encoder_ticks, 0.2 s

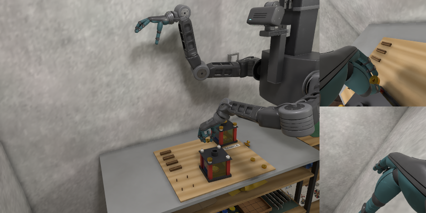R joints 88 14 -10 81 11 -94 8, 666 -286 709, 59 -6 -80, 80 -7 59, 96, tips 15 -12 123, 21 106 124, 4 106 125, -13 107 122. L joints 89 25 -103 114 47 -63 74, 466 -47 167, 0 0 -100, -88 47 0, 17, tips 15 -29 124, 23 -61 125, 6 -61 125, -10 -43 56. Torso joints 357. Base. Camera 970 881 830, -25 -88 -39, -94 31 -10
3050,2202,1938,2968,2169,978,2138,96,15,-12,123,21,106,124,4,106,125,-13,107,122,3059,2334,876,3342,2586,1327,2886,17,15,-29,124,23,-61,125,6,-61,125,-10,-43,56,357,0,0,2048

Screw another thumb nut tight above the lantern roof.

3050,2202,1938,2968,2169,978,2138,96,15,-12,123,21,106,124,4,106,125,-13,107,122,3069,2324,891,3326,2595,1263,2957,2,15,-42,120,22,-56,123,6,-54,122,-10,-43,56,357,0,0,2048
